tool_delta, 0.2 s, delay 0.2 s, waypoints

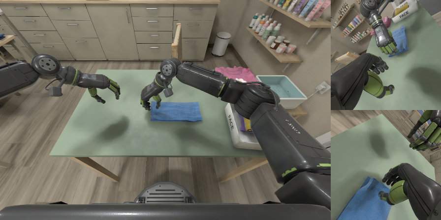R -60 476 389, 11 99 1, -99 11 -5, 26, tips 15 27 124, 21 67 125, 4 67 125, -13 68 122, -27 70 110. L -244 407 381, 13 99 5, -92 14 -36, 46, tips 15 -17 124, 21 -77 125, 4 -78 126, -13 -78 122, -28 -80 109. Base. Head 0 52. Camera 523, 0 79 61, 100 0 0

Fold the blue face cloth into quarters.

R500502517500500500501t500500500i500500500m500501500r500501500l499499500 L500501499500500500499t500500500m500500500r500501500l500500500 B500500500
